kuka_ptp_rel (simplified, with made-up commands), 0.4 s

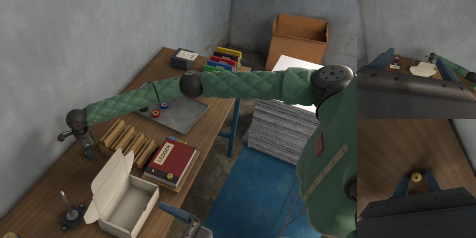R joints 71 27 -75 52 -107 84 -14, 1020 -282 15, 0 0 -100, 62 -78 0, 44. L joints 27 29 17 142 -122 78 13, 629 323 507, 88 -48 -7, -47 -88 12, 110. Torso joints 722. Base. Camera 543 626 1116, 5 -72 -69, -100 -6 -1

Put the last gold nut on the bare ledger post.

R: PTP_REL {A1 0.01, A2 0.05, A3 -0.03, A4 0.10, A5 0.02, A6 0.11, A7 0.02}
R: GRIP(0.0)
